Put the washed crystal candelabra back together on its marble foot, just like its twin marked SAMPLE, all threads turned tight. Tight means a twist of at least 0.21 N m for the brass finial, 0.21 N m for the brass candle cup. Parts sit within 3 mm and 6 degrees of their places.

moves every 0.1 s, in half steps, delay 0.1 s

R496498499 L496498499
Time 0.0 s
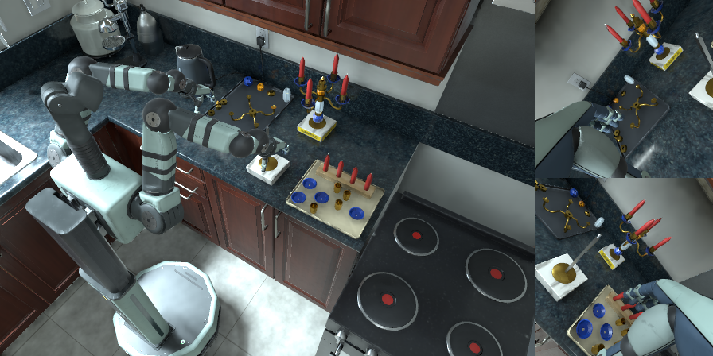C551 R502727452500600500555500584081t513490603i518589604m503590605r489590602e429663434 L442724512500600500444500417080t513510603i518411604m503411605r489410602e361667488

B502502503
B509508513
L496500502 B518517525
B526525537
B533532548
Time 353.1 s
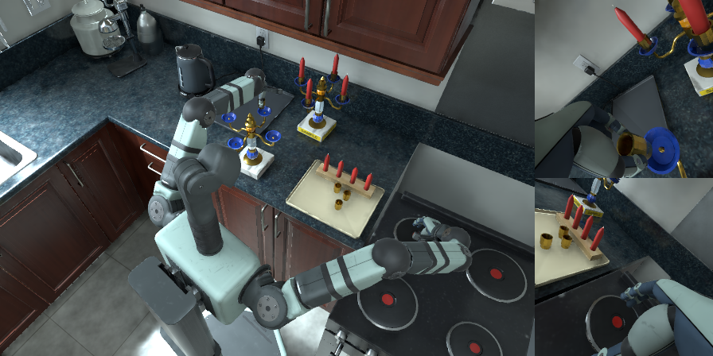C551 R617764402475597507529500596074t512496604i520583605m505583605r492534555e567694346 L493735533500600499494499400015t513481605i513445605m505462553r492464547e450675449

L498500499
L503504497
L504506495
L504508495
L503508497
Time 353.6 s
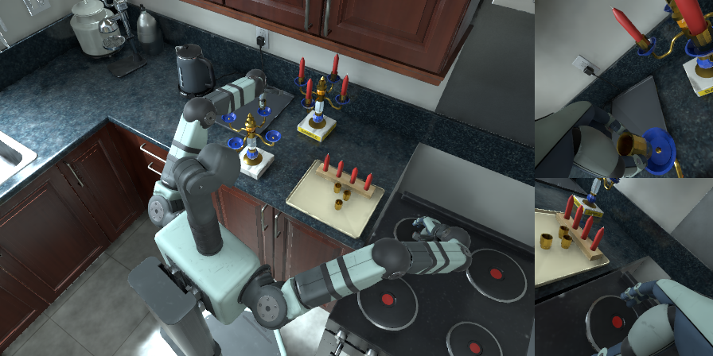C551 R617764402475597507529500596074t512496604i520583605m505583605r492534555e567694347 L494736532500600499494499400015t513481605i513445605m505462553r492464547e450675449

L503508497
L502508494
L502508494
L503506497
L498508499
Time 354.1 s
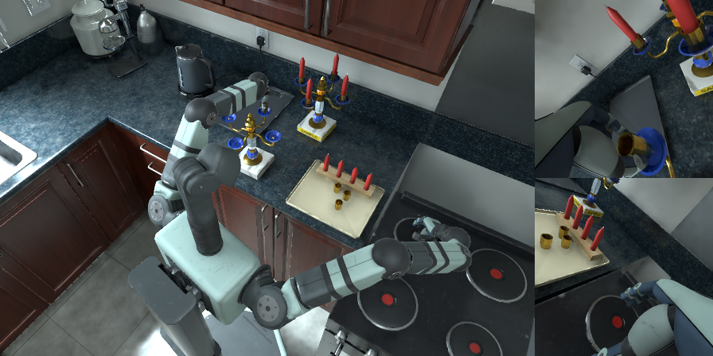C551 R617764402475597507529500596074t512496604i520583605m505583605r492534555e567694347 L495738531499600499494499400015t513481605i513445605m505462553r492464547e451676450

L497508500
L496508499
L496508499
L497508497
L497506497
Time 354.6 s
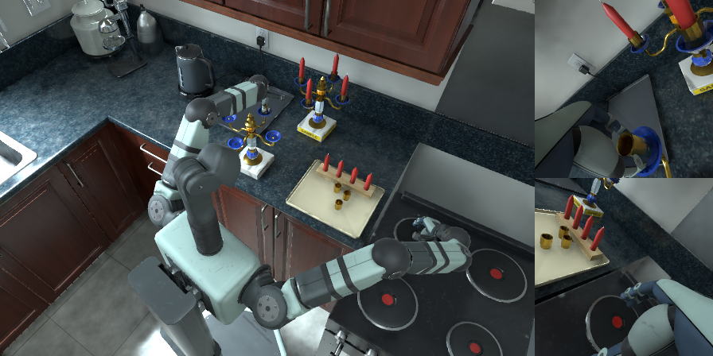C551 R617764402475597507529500596074t512496604i520583605m505583605r492534555e567694347 L495741532500600499494499400015t513481605i513445605m505462553r492464547e452677450

L497504497
hold
hold
L497500497
L497498497
hold
hold
L497498497
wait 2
Lt500496499i500504499m500500501r500500501
Lt500504500i500496500m500500502r500500502
Lt500505500i500496500r500501502
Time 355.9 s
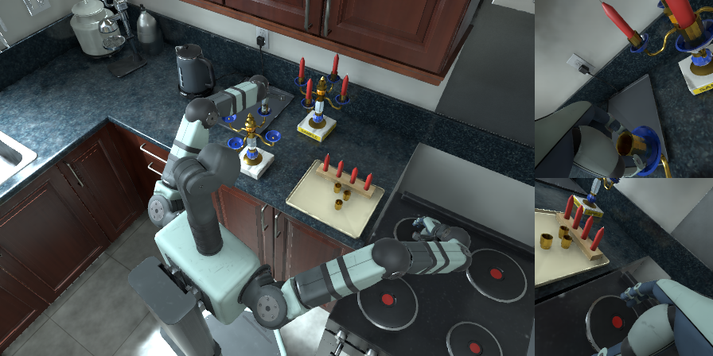C551 R617764402475597507529500596074t512496604i520583605m505583605r492534555e567694346 L496741531499600499494499400015t512481605i513443605m505462553r492464548e452677450

Lt501504500i500497500m500500502r500501502
L497498500i499498500m500500502
Lr500500502
Lt501499500i499501500m500500502
Lt501495500i500505500
Lt501489499i502511499
Lt500487498i502513498
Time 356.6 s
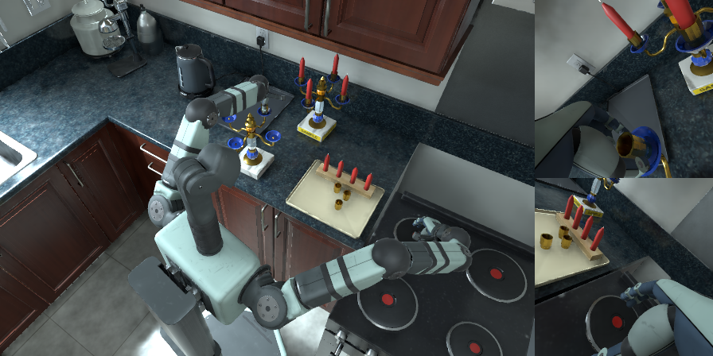C551 R617764402475597507529500596074t512496604i520583605m505583605r492534555e567694347 L496741532499600499494499400019t514483605i512440605m505463557r492465551e452677450

Lt498489498i502511497m500500501r500500501
Lt497490498i502511497
Lt497489498i503511497
Lt496488498i504511497
Lt496487498i504512497
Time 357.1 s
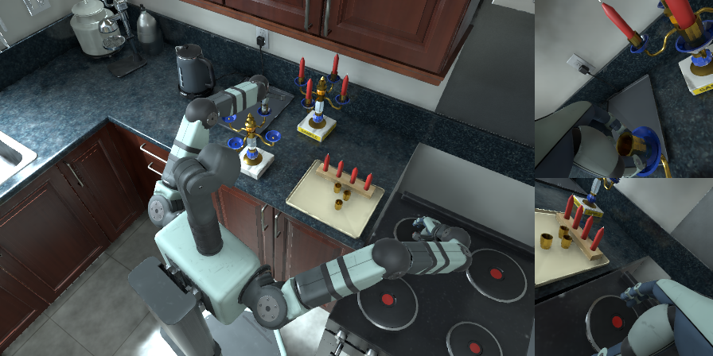C551 R617764402475597507529500596074t512496604i520583605m505583605r492534555e567694347 L496741531499600499494499400014t511480605i515444605m505463558r492465552e452677450

Lt496486498i504512497
Lt497486498i503513497
Lt498486498i501513497
Lt500486499i499512497
Lt496498500i502501500
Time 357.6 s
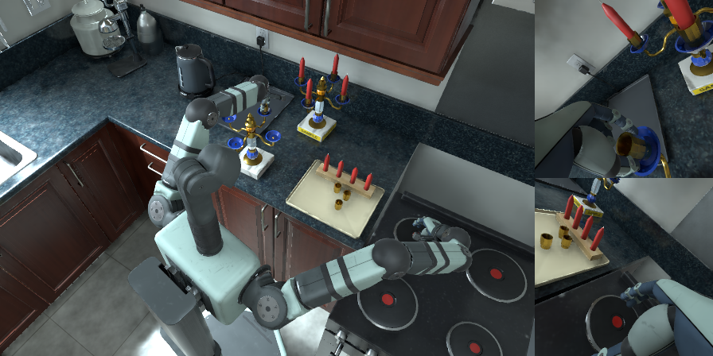C551 R617764402475597507529500596074t512496604i520583605m505583605r492534555e567694346 L496741531499600499494499400009t502477605i524449606m505463558r492465552e452677450

Lt495501500i504498500m500500501
Li504497500
Lt501504500i500495500
Lt508506500i492493500
Lt514507500i486493500
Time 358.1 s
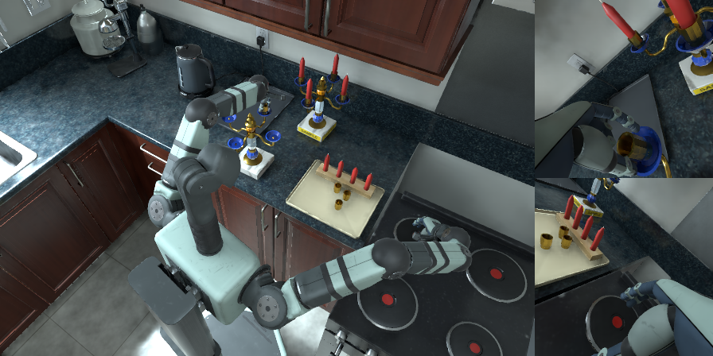C551 R617764402475597507529500596074t512496604i520583605m505583605r492534555e567694347 L495741532499600499494499400012t498479605i527445606m505463559r492465552e452677450

Lt514505499i487496499
Lt509499499i492502499
Lt504493499i498508499
Lt501488498i501512498
Lt498489498i501512498
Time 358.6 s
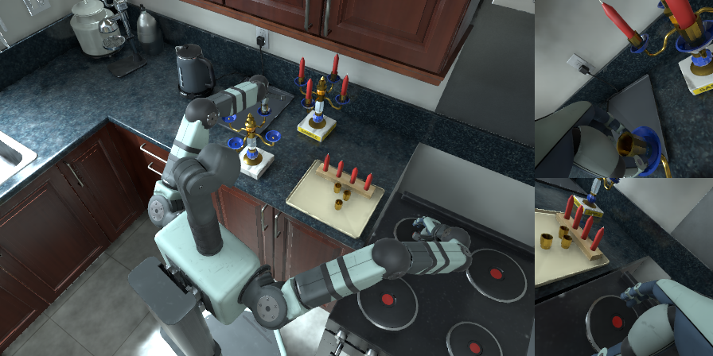C551 R617764402475597507529500596074t512496604i520583605m505583605r492534555e567694347 L496741532499600499494499400015t514481605i513443605m505463559r492465552e452677450

hold
Lt497490498i502511497
Lt497489498i504511497
Lt496488498i505511497
Lt496487498i505511497
Lt496486498i504512497
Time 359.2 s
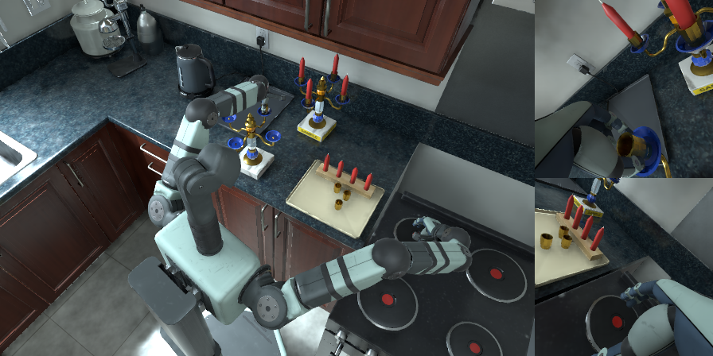C551 R617764402475597507529500596074t512496604i520583605m505583605r492534555e567694346 L496741532500600499494499400013t508480605i517445605m505463559r492465552e452677450

Lt497486499i502513497
Lt499486499
Lt497497500i503502500
Lt496500500i504499500
Lt496502500i505498500
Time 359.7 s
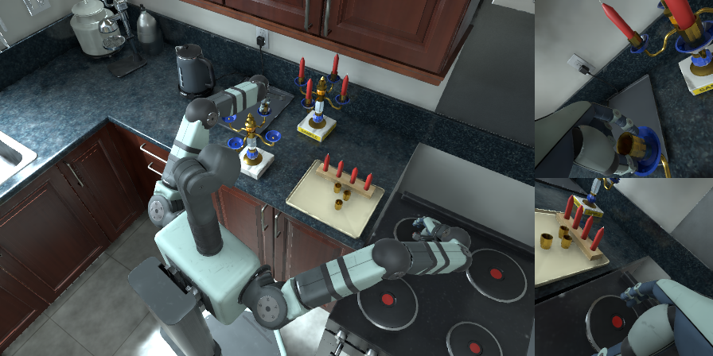C551 R617764402475597507529500596074t512496604i520583605m505583605r492534555e567694347 L496741531499600499494499400008t500477605i525448606m505463559r492465552e452677450

Lt499503500i501497500
Lt505505500i495494500
Lt512506500i488493500
Lt515506500i486495500
Lt511502499i490499499
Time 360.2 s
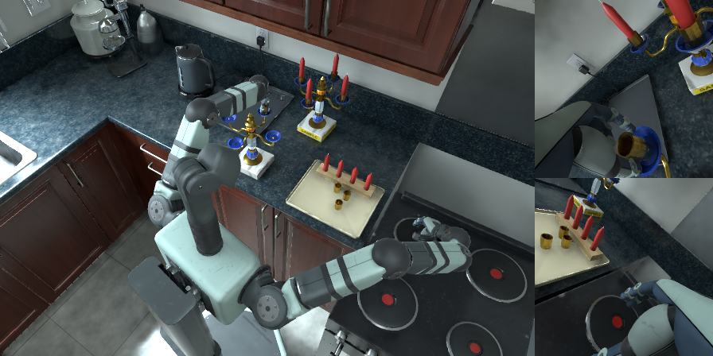C551 R617764402475597507529500596074t512496604i520583605m505583605r492534555e567694347 L496741532499600499494499400018t505482605i520441606m505463559r492465552e452677450

Lt506496499i496505499
Lt502489498i500511498
Lt501487498i501512498
Lt498489498i501511498
L496500499t497489498i502511498
L496500499t496489498i503511497
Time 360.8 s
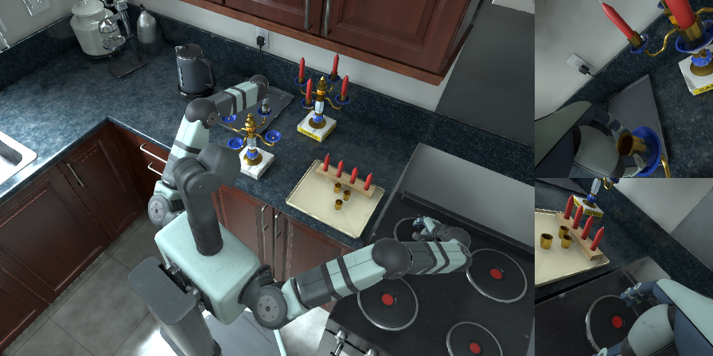C551 R617764402475597507529500596074t512496604i520583605m505583605r492534555e567694347 L496741531500600499494499400014t513480605i513444605m505463559r492465552e452677450

Lt496488498i504511497
Lt495487498i504512497
Lt496486498i504512497
Lt497486498i503513497
Lt499486498i502513497
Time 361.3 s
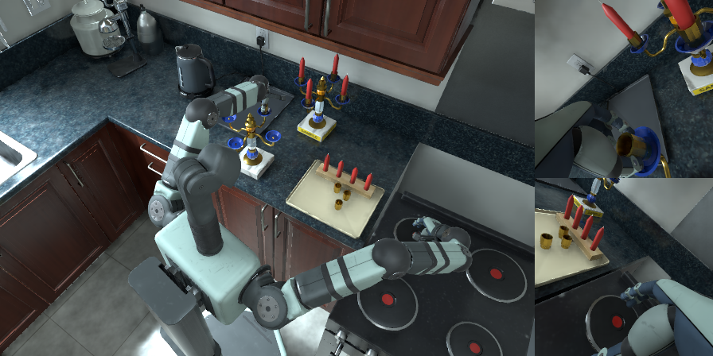C551 R617764402475597507529500596074t512496604i520583605m505583605r492534555e567694346 L496741531500600499494499400012t506479605i519445606m505463559r492465552e452677450

Lt500486499
Lt496498500i503501500
Lt495501500i504498500
Lt496502500i503497500
Lt502505500i498494500
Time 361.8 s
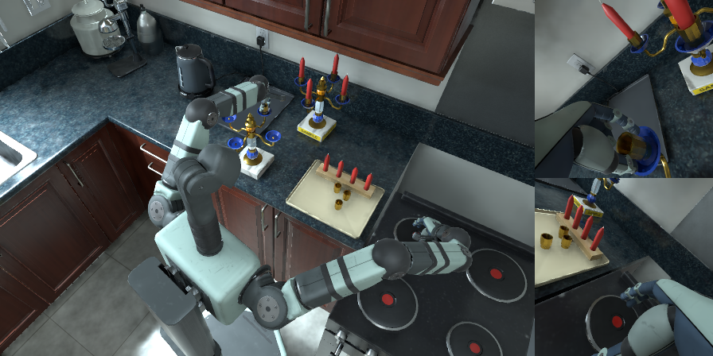C551 R617764402475597507529500596074t512496604i520583605m505583605r492534555e567694347 L496741531499600499494499400009t499477605i527448606m505463559r492465552e452677450

Lt509507500i490493500
Lt515507500i486494500
Lt513503499i488497499
Lt508498499i494503499
Lt503491499i498509499
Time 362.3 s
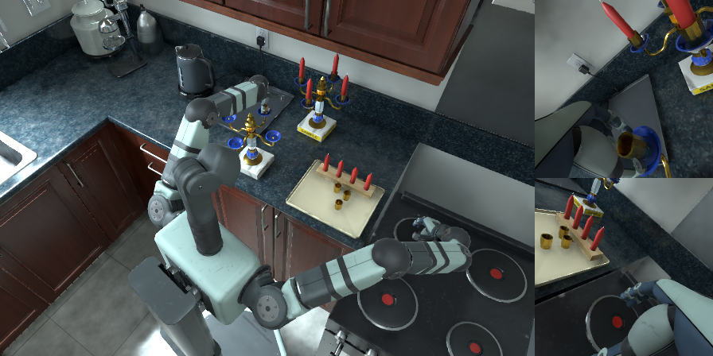C551 R617764402475597507529500596074t512496604i520583605m505583605r492534555e567694347 L496741532499600499494499400020t511484605i515440605m505463559r492465552e452677450

Lt501488498i501512498
Lt498489498i501511498
Li502511498
Lt497490498i503511497
Lt496489498i504511497
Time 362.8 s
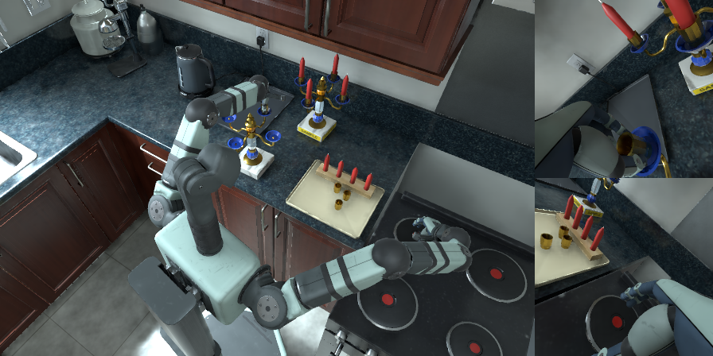C551 R617764402475597507529500596074t512496604i520583605m505583605r492534555e567694347 L496741532500600499494499400014t512480605i513444606m505463559r492465552e452677450

Lt496488498i504511497
Lt496487498i504512497
Lt497486498i504512497
Lt498486499i502513497
Lt500486499
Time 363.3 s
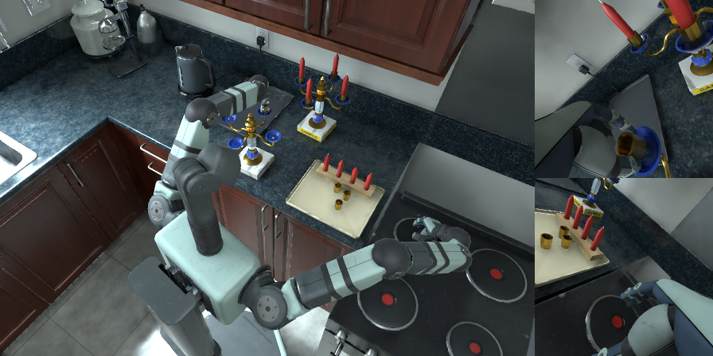C551 R617764402475597507529500596074t512496604i520583605m505583605r492534555e567694346 L496741531499600499494499400010t504478605i522447606m505463559r492465552e452677450

Lt496497500i502502500
Lt496500500i504499500
Lt496502500i504498500
Lt500504500i500496500
Lt507506500i494493500
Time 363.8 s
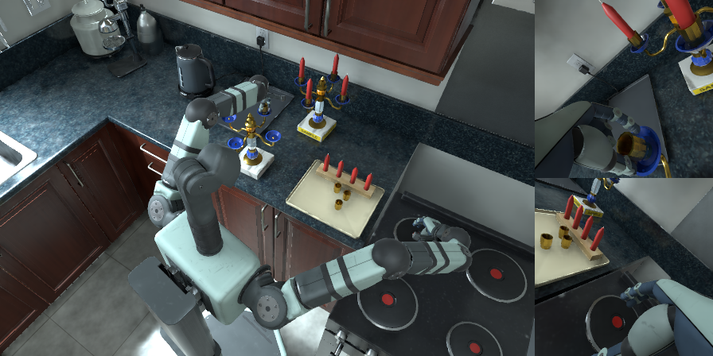C551 R617764402475597507529500596074t512496604i520583605m505583605r492534555e567694347 L496741531499600499494499400010t497478605i528447606m505463559r492465552e452677450

Lt513506500i487493500
Lt515505499i487495499
Lt510501499i491500499
Lt505494499i497507499
Lt501489499i500512499
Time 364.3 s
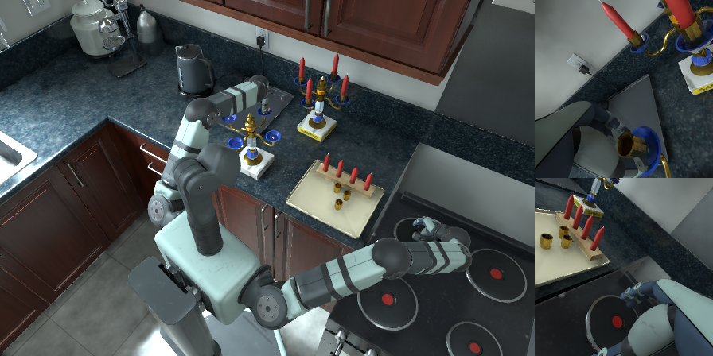C551 R617764402475597507529500596074t512496604i520583605m505583605r492534555e567694347 L496741532499600499494499400019t513483605i513441605m505463559r492465552e452677450

Lt500488498i501512498
Lt498489498
Lt497489498i503511497
Lt496489498i504511497
Lt495488498i504512497
Lt496487498i504512497
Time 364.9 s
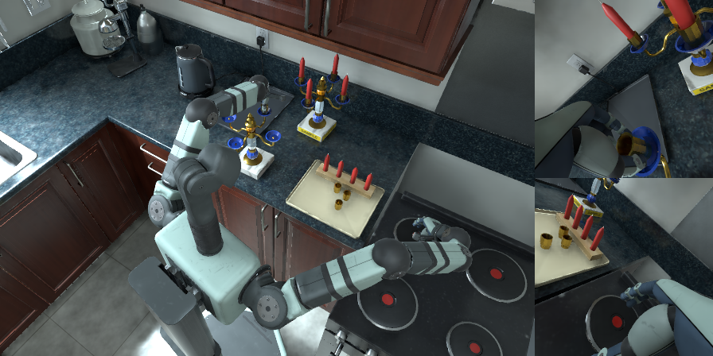C551 R617764402475597507529500596074t512496604i520583605m505583605r492534555e567694346 L496741531500600499494499400014t511480605i515444606m505463559r492465552e452677450

Lt496486498i503513497
Lt497486498i503513497
Lt499486498
Lt500486498i499512496
Lt495499500i503500500
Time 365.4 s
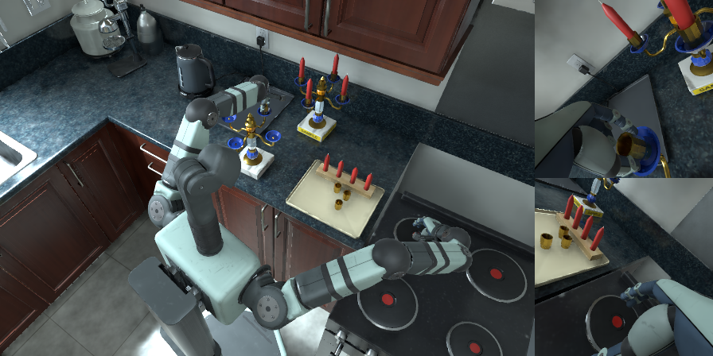C551 R617764402475597507529500596074t512496604i520583605m505583605r492534555e567694346 L496741531499600499494499400009t502477605i524448606m505463559r492465552e452677450

Lt494501500i504498500
Lt497503500i502496500
Lt504505500i497494500
Lt511507500i490493500
Lt515506500i486494500
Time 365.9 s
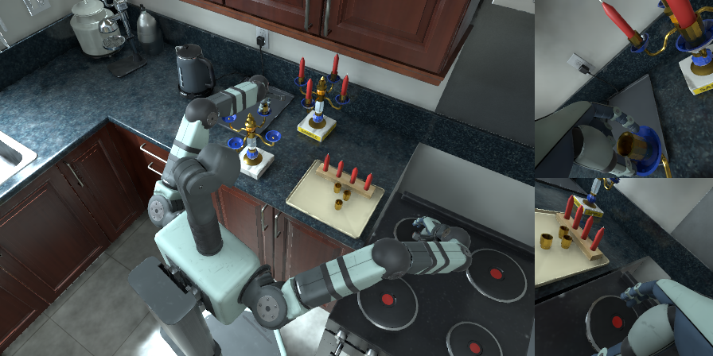C551 R617764402475597507529500596074t512496604i520583605m505583605r492534555e567694347 L495741532499600499494499400012t498479605i527445605m505463559r492465552e452677450

Lt512503499i489498500
Lt507497499i494504499
Lt503490498i499510498
Lt501487498i501513498
Lt498489498i502511498
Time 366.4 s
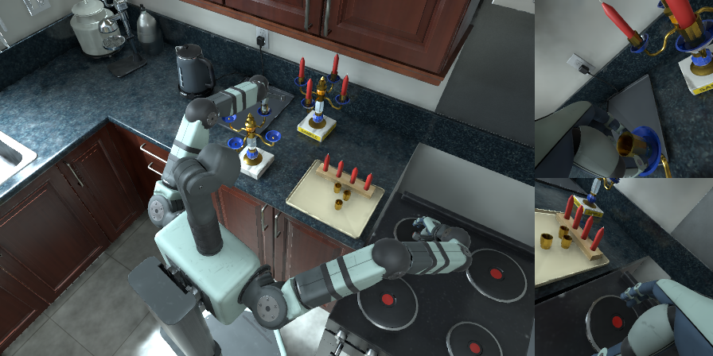C551 R617764402475597507529500596074t512496604i520583605m505583605r492534555e567694347 L496741532499600499494499400015t514481604i512443605m505463559r492465552e452677450

hold
Lt497490498i503511497
Lt496489498i504511497
Lt495488498i504512497
Lt496487498i504512497
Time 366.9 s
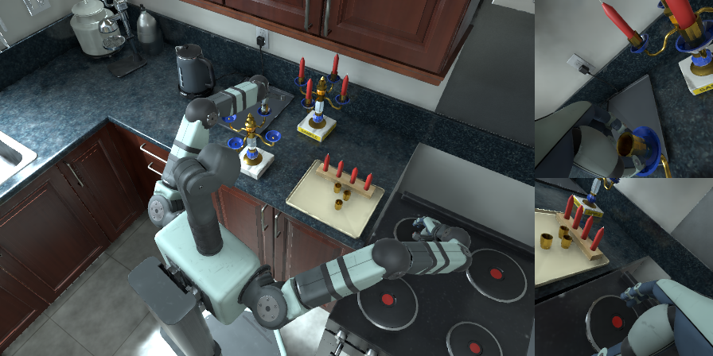C551 R617764402475597507529500596074t512496604i520583605m505583605r492534555e567694347 L496741532500600499494499400014t509480605i516445605m505463559r492465552e452677450

Lt497486499i503512497
Lt498486499i502513497
Lt500486499
Lt496498500i503502500
Lt496501500i504498500
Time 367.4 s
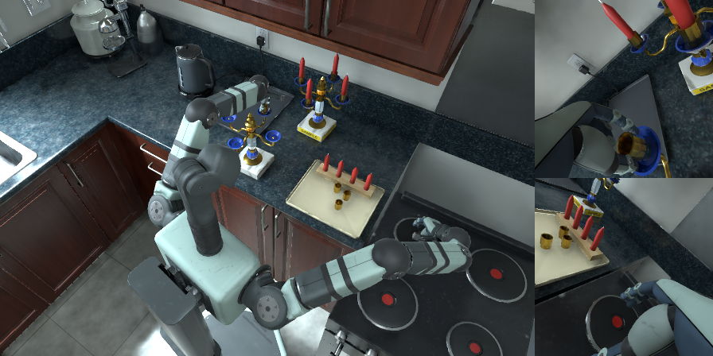C551 R617764402475597507529500596074t512496604i520583605m505583605r492534555e567694346 L496741531499600499494499400007t500476605i524449606m505463559r492465552e452677450

Lt497502500
Lt501504500i499495500
Lt508506500i492493500
Lt514507500i487493500
Lt514505499i487496499
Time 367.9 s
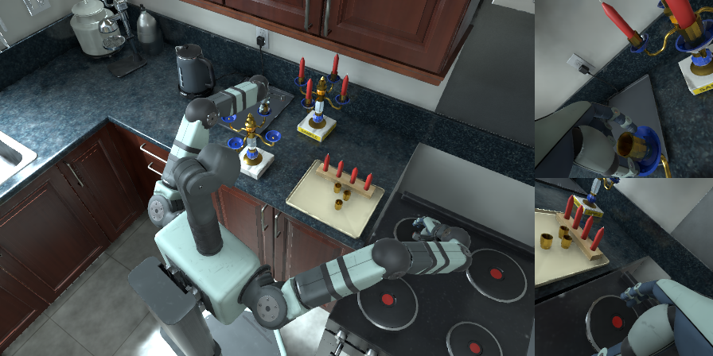C551 R617764402475597507529500596074t512496604i520583605m505583605r492534555e567694347 L496741532499600499494499400016t502481605i522442606m505463559r492465552e452677450

Lt509499499i492502499
Lt504493499i498508499
Lt501488498i501512498
Lt498489498i502512498
hold
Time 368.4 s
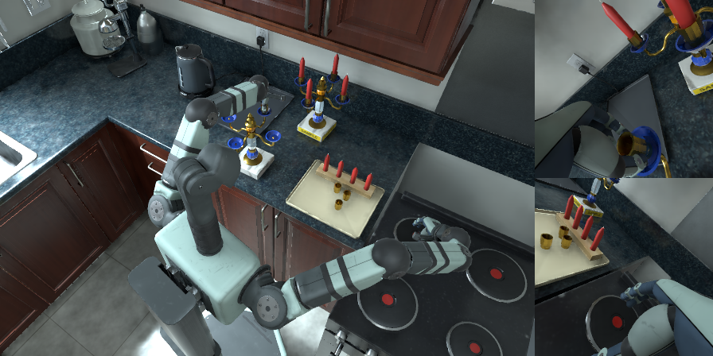C551 R617764402475597507529500596074t512496604i520583605m505583605r492534555e567694347 L496741532499600499494499400015t513480605i513444605m505463559r492465552e452677450

Lt497489498i502511497
Lt497489498i504511497
Lt496488498
Lt496487498i504512497
Lt497486498i504512497
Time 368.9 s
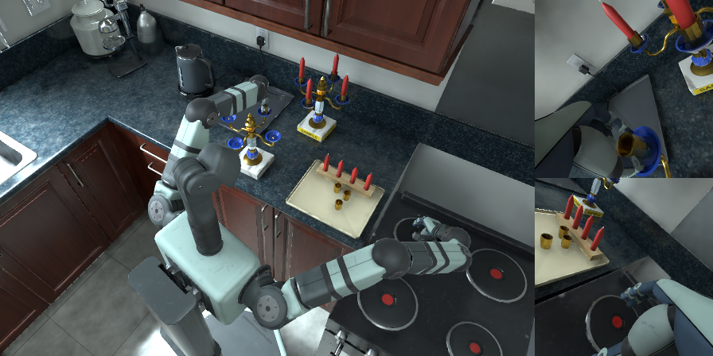C551 R617764402475597507529500596074t512496604i520583605m505583605r492534555e567694347 L496741532500600499494499400013t508480605i517445605m505463559r492465552e452677450

L496500499t498486498i503513497
Lt500486499i501513497
Lt497497500i503503500
Lt496500500i503499500
Lt496502500i504497500
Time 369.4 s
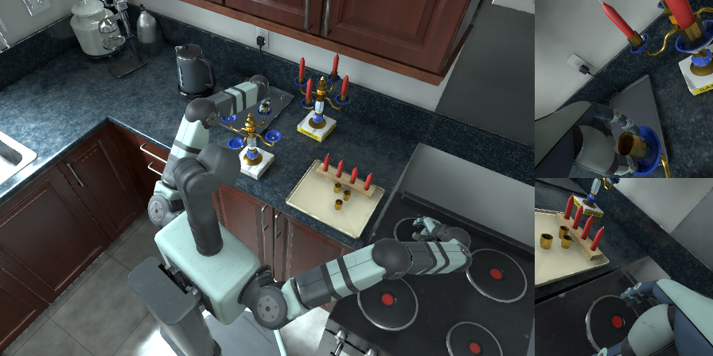C551 R617764402475597507529500596074t512496604i520583605m505583605r492534555e567694347 L496741531500600499494499400008t500476605i526449606m505463559r492465552e452677450

Lt499503500i501496500
Lt505506500i495494500
Lt512507500i488494500
Lt515506500i486495500
Lt511502500i490499500
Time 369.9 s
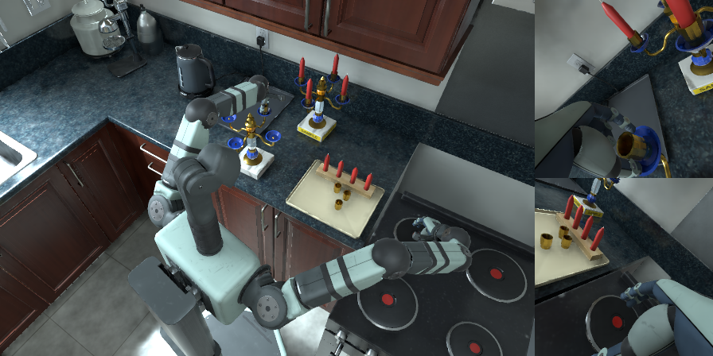C551 R617764402475597507529500596074t512496604i520583605m505583605r492534555e567694347 L495741532499600499494499400018t506483605i520441606m505463559r492465552e452677450

Lt506495499i496505499
Lt502489498i500511498
Lt501487498i501513498
Lt498489498i501511498
Lt497489498i502511497
Lt497489498i503511497
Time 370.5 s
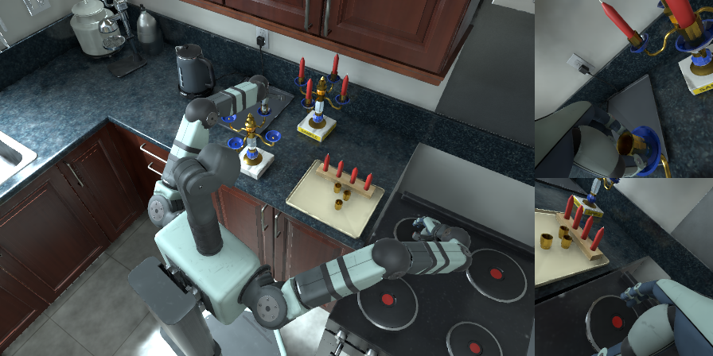C551 R617764402475597507529500596074t512496604i520583605m505583605r492534555e567694347 L496741532500600499494499400014t513480605i513444606m505463559r492465552e452677450

Lt496488498i504511497
Lt496487498i504512497
Lt496486498i504512497
Lt497486498i503513496
Lt498486498
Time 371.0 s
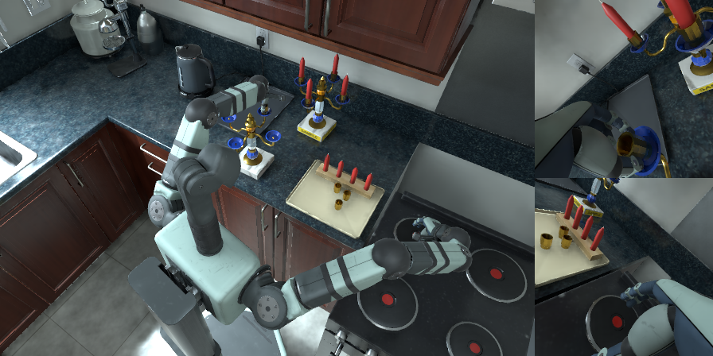C551 R617764402475597507529500596074t512496604i520583605m505583605r492534555e567694346 L496741531500600499494499400012t506479605i519445606m505463559r492465552e452677450

Lt500486499i499512497
Lt496498500i503501500
Lt495501500i505498500
Lt497502500i504497500
Lt502505500i498495500
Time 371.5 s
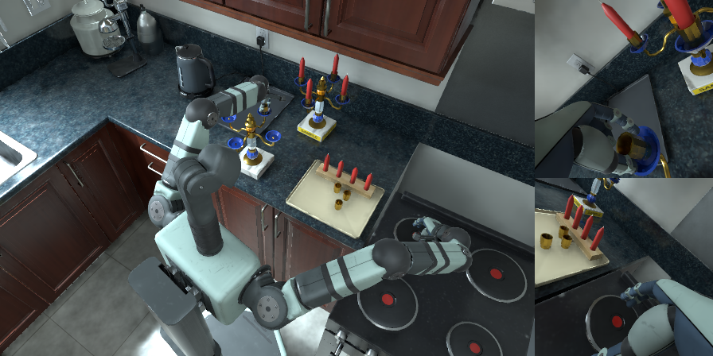C551 R617764402475597507529500596074t512496604i520583605m505583605r492534555e567694346 L496741531499600499494499400009t498477605i527448605m505463559r492465552e452677450

Lt510507500i491493500
Lt515507500i486494500
Lt513503499i488497500
Lt508498499i493503500
Lt503491499i498509499
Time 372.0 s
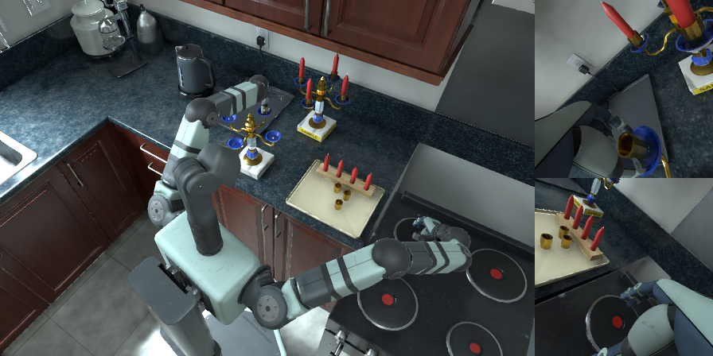C551 R617764402475597507529500596074t512496604i520583605m505583605r492534555e567694347 L496741532499600499494499400020t511484605i515440606m505463559r492465552e452677450

Lt501488498i501513498
Lt498489498i502511497
Li502511497
Lt497490498i503511497
Lt496489498i503511497
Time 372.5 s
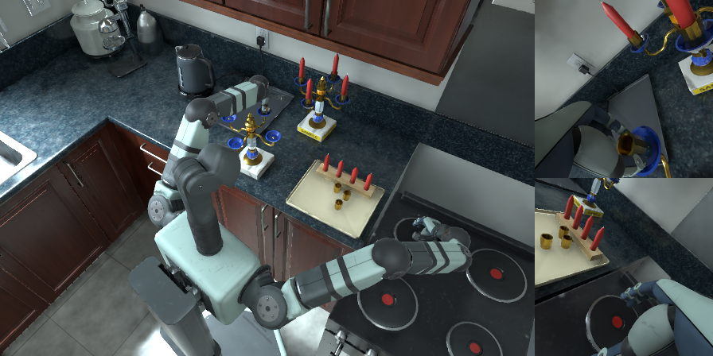C551 R617764402475597507529500596074t512496604i520583605m505583605r492534555e567694347 L496741532500600499494499400014t513480605i513444605m505463559r492465552e452677450

Lt496488498i504511497
Lt496487498i504512497
Lt497486498i504513497
Lt498486499i502513497
Lt500486499
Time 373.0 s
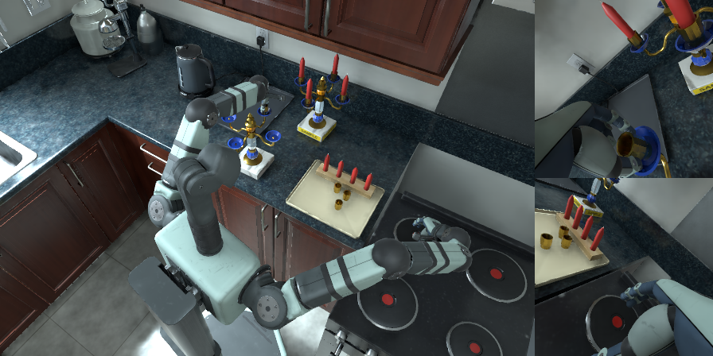C551 R617764402475597507529500596074t512496604i520583605m505583605r492534555e567694346 L496741531499600499494499400011t505478605i521446606m505463559r492465552e452677450

Lt496498500i502502500
Lt496501500i504499500
Lt496502500i504498500
Lt500504500i500496500
Lt507506500i494493500
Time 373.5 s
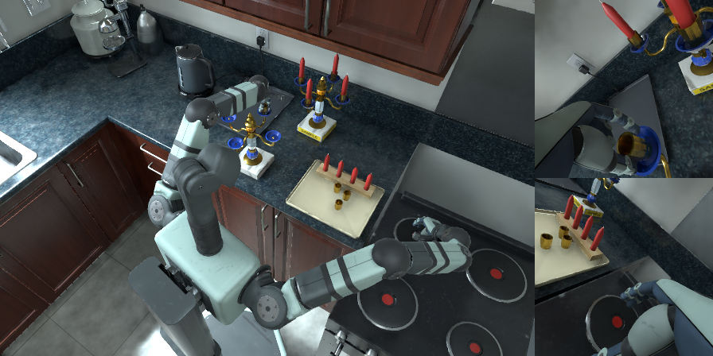C551 R617764402475597507529500596074t512496604i520583605m505583605r492534555e567694347 L496741531499600499494499400010t497478605i528448606m505463559r492465552e452677450

Lt513507500i487493500
Lt514505499i486495499
Lt510500499i491500499
Lt505494499i497507499
Lt502489498i501512498
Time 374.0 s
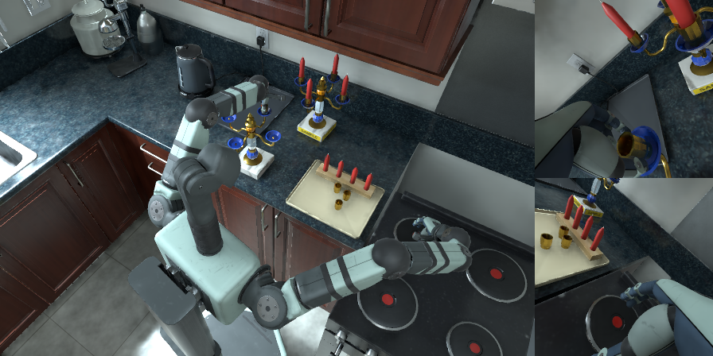C551 R617764402475597507529500596074t512496604i520583605m505583605r492534555e567694347 L496741532499600499494499400020t512484605i513440605m505463559r492465552e452677450

Lt501488498i502512498
Lt498489498
Lt497489498i502511497
Lt496489498i503511497
Lt496488498i504512497
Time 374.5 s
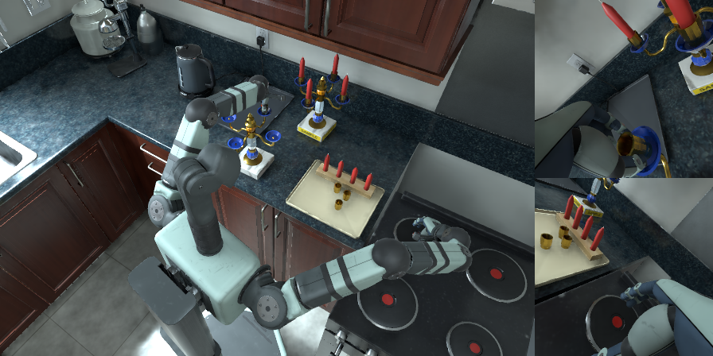C551 R617764402475597507529500596074t512496604i520583605m505583605r492534555e567694347 L496741531500600499494499400014t512480605i514444605m505463559r492465552e452677450

Lt496487498i504512497
Lt496486498i503512497
L496500499t497486498i502513497
Lt499486499i501513497
Lt500486499
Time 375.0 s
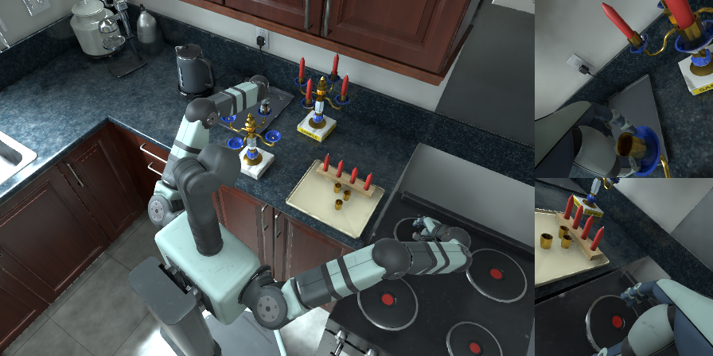C551 R617764402475597507529500596074t512496604i520583605m505583605r492534555e567694346 L496741531500600499494499400010t503477605i523447606m505463559r492465552e452677450

Lt496499500i503500500
Lt495502500i504497500
Lt497503500i502496500
Lt503505500i496494500
Lt511506500i490493500
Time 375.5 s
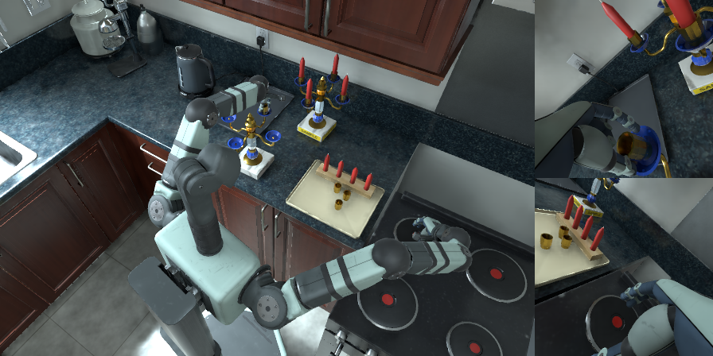C551 R617764402475597507529500596074t512496604i520583605m505583605r492534555e567694347 L495741532499600499494499400011t497478605i528446605m505463559r492465552e452677450

Lt515506500i486494500
Lt512503499i489498500
Lt507497499i494504499
Lt503491498i499510498
Lt501488498i501513498
